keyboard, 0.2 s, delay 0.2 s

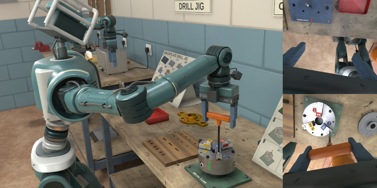R 217 394 890, 1 100 0, 75 0 -66, 83. L -173 316 1557, 0 100 0, 25 0 -97, 110. Base. Camera 628, -2 31 95, 100 7 0

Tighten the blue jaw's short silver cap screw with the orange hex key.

R> q22 x10
